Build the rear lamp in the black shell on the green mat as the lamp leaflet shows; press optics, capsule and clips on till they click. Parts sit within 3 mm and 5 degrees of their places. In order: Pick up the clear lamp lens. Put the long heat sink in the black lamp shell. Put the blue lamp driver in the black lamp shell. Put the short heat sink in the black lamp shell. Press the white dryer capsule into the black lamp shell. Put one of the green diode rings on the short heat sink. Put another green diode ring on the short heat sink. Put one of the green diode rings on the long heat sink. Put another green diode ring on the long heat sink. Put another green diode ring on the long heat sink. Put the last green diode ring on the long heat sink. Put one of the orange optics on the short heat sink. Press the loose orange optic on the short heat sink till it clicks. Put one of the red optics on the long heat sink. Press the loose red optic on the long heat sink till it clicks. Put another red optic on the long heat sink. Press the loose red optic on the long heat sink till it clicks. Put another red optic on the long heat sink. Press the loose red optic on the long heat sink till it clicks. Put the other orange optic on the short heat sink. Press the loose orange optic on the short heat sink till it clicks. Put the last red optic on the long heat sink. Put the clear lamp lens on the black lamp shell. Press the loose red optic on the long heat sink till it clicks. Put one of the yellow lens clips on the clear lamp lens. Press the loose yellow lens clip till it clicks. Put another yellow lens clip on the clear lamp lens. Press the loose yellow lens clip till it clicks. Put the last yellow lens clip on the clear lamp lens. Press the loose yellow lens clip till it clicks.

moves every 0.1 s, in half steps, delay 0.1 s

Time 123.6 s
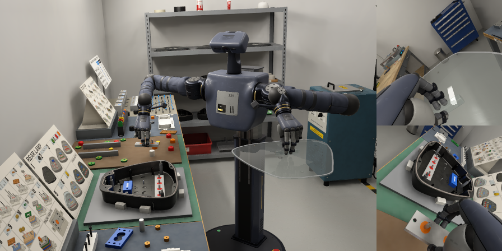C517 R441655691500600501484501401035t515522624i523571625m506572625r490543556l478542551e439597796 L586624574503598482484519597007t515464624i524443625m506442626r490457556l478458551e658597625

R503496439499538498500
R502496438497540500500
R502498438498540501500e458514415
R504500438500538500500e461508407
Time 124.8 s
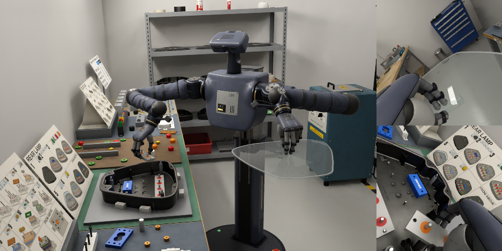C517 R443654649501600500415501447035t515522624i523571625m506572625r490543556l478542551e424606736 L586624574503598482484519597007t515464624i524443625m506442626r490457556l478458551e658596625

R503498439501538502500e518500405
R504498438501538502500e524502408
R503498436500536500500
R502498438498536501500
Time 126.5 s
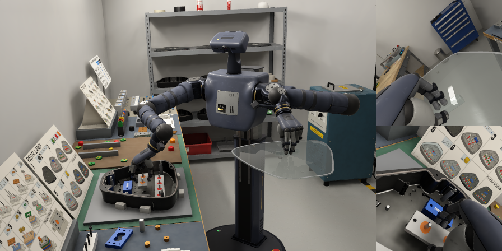C517 R445666614500600500400500491035t515522624i523571625m506572625r490543556l478542551e444613694 L586624574503598482484519597007t516465624i524443625m506443626r490457556l478458551e658596625

R497514500
R498512501
R501510502
R501512502
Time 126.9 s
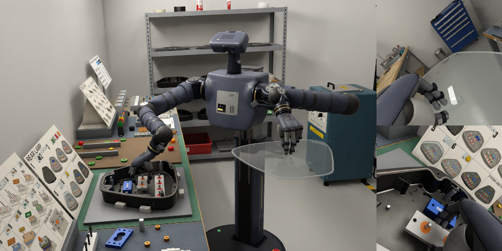C517 R444670614500600498400500491035t515522624i523571625m506572625r490543556l478542551e444615694 L586624574503598482484519597007t516465624i524443625m506443626r490457556l478458551e658596625

R501514502
R498516501
R498516501
R498516501
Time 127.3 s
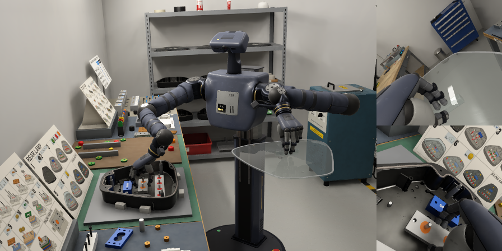C517 R444673614500600498400500491035t515522624i523571625m506571625r490543556l478542551e444616694 L586624574503598482484519597007t516465624i524443625m506443626r490457556l478458551e658596625

R498510501t501520495m500492498
hold
hold
R497504503t501515497i500493499m500494499
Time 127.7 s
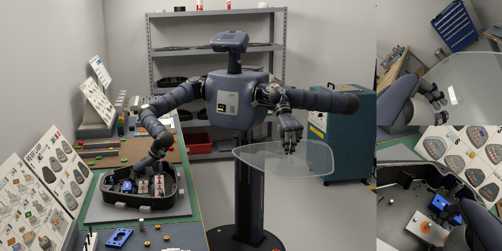C517 R445674614499600498400499491035t514522624i523571625m506571625r490543556l478542551e445617694 L586624574503598482484519597007t516465624i524443625m506443626r490457556l478458551e658596625

Rt500505499i500498499m500498499
Rt500499500i500501500m500501500
Rt500498500i500502500m500502500
Rt500497500i500503500m500504500
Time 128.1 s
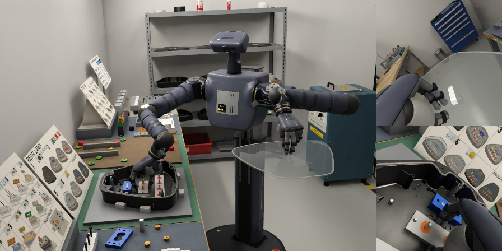C517 R445674614499600498400499491039t515519624i524574625m507572626r490543556l478542551e445617694 L586624574503598482484519597007t516465624i524443625m506443626r490457556l478458551e658596625

Rt500496500i500504500m500505500
Rm500506499
Rm500506499
Rm500507500
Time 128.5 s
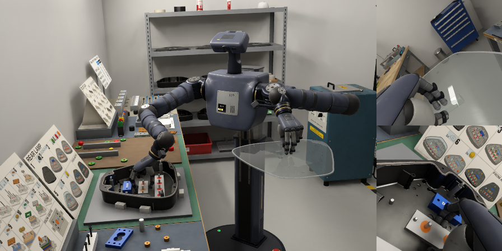C517 R445675614499600498400499490045t514516624i524577625m506574625r490543556l478542551e445617694 L586624574503598482484519597007t516465624i524443625m506443626r490457556l478458551e658596625

hold
R494498502m500507500
R494478502m500507500
R493454504m500507500
R495434515499498498500e479464513
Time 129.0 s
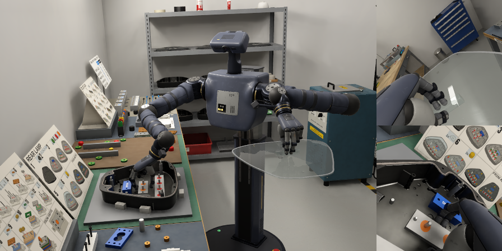C517 R445672614499600498400499491047t515516624i524577625m506578624r490543556l478542551e444615694 L586624574503598482484519597007t516465624i524443625m506443626r490457556l478458551e658596625

R499424530499492498500m500500501r500499502l500499501e468458528
R501436550500480500500m500497501r500497503l500500503
R501456562502468499500m500496500r500498506l500499504
R499476572502462499500r500499504
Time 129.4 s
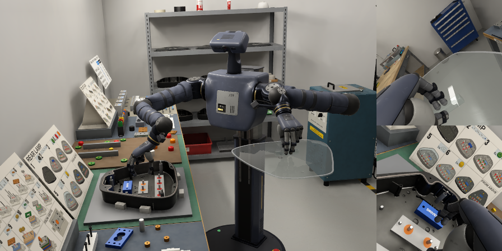C517 R444658622499600498402499480048t515516624i524577625m506579626r490541558l478541553e435608704 L586624574503598482484519597007t516465624i524443625m506443626r490457556l478458551e658596625

R499488578500462500500t500501500l501498505
R500494579500464500500r500500502l501498503
R500498579502464499500r500500502l501499503
R502500578502462499500r500500502e472488601
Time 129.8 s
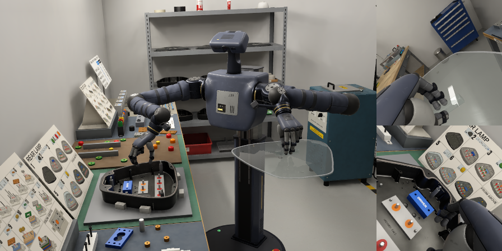C517 R444655638500600498411499454046t515516624i524577625m506577625r490540563l479539558e426607724 L586624574503598482484519597007t516465624i524443625m506443626r490457556l478458551e658596625

R500500579502462499500r500500502
R500500579502464499500r500500502l500500501
R499500578500464500500r500500502
R499500578500462500500
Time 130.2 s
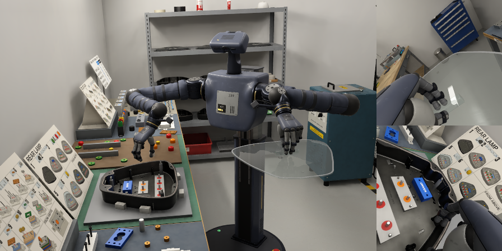C517 R444655655501600499427500431046t515516624i524577625m507577625r490540565l479539560e423605747 L586624574503598482484519597007t516465624i524443625m506443626r490457556l478458551e658597625

R500500579502462499500
R502502578502464499500 Lt501481493
R502504578500464500500
R499506578500464500500
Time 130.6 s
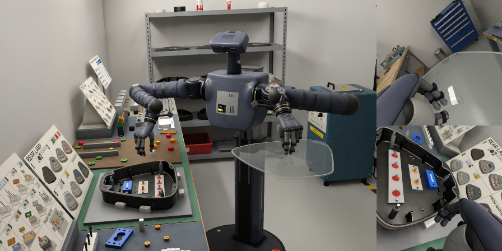C517 R444656674501600499452500412046t515516624i524577625m507577625r490540566l479539560e427603772 L586624574503598482484519597007t515465624i524443625m506443626r490457556l478458551e658597625

R499508578501464502500
R500510579501462502500
R500510579502462499500
R499510581502466499500
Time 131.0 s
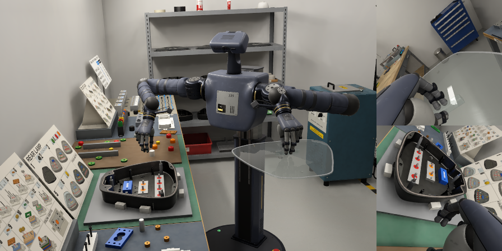C517 R444658689500600500475500403046t515516624i524577625m507577625r490540566l479539560e437598794 L586624574503598482484519597007t515465624i524443625m506443626r490457556l478458551e658597625

R500510582500472500500
R500512585500484500500
R501512584500494500500e575480568
R501510571
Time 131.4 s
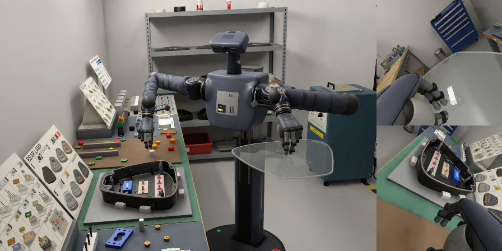C517 R444660709500600500491500400046t515516624i524577625m507577625r490540566l479539560e452593810 L586624574503598482484519597007t515465624i524443625m506443626r490457556l478458551e658597625

R499506551
R498506528
hold
hold
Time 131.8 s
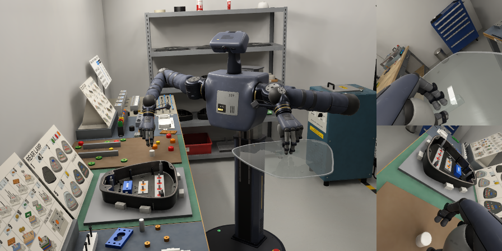C517 R444661716500600500491500400046t515516624i524577625m507577625r490540566l479539560e459591815 L586624574503598482484519597007t515465624i524443625m506443626r490457556l478458551e658597625

R500500500
R501502502t500504500i500496500m500496500
R501516502i500498500m500499500
R501532502t501510498i500496499m500496499r500500498l500500498
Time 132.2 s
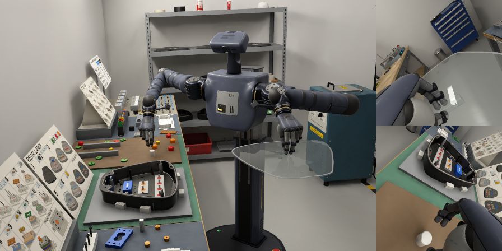C517 R444663716500600500491500400041t515519625i524575625m506575625r490540566l479539560e459591814 L586624574503598482484519597007t515465624i524443625m506443626r490457556l478458551e658597625

R500542500t500501500i500499500m500499500r499500500l501500500
R500542500t501507499i500496500m500496500r500500499l500500499
R500536500t500497501i500500501m500499501r500500501l500500501 Lt503480492m500510494
R501526502
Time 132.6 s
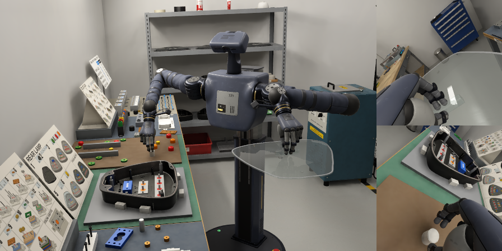C517 R444671715500600500491500400032t515525624i524572625m506572625r490540565l479539559e455591812 L586624574503598482484519597007t515465624i524443625m506443626r490457556l478458551e658597625

R501514502i500501500
hold
hold
hold
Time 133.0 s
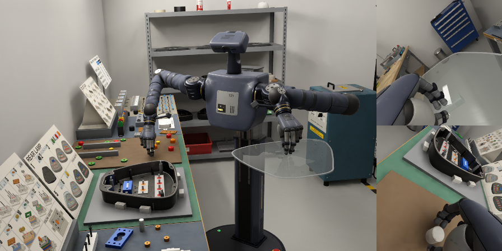C517 R444673716500600500491500400037t515521625i524573625m506573625r490540566l478539560e454591811 L586624574503598482484519597007t516464624i524443625m507443625r490457556l478458551e658597625

Rt500506500i500495500m500495500
hold
Rt500506500i500495500m500495500
Rt500505500i500495500m500495500
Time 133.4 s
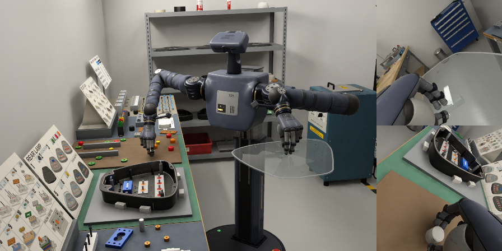C517 R444673715500600500491500400026t515527625i524568625m506568625r490540566l478539560e454591811 L586624574503598482484519597007t516464624i524443625m507443625r490457556l478458551e658597625

Rt500505500i500495500m500495500
Rt499500500i500495500m500499500
Rt500505498i500498499m500498498
Rt501513496i499496498m500494497r500501498l500500498
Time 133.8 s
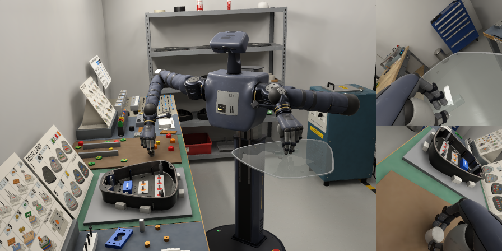C517 R444673715500600500491500400023t515527625i524564626m507566625r490540566l478539560e454591811 L586624574503598482484519597007t516464624i524443625m507443625r490457556l478458551e658597625

Rt502521493i499493497m499491496r500500497l501500497
Rt502520494i499491498m499490497r500500497
R500488500i499491497r500500497l501501497
R500468500r500500497
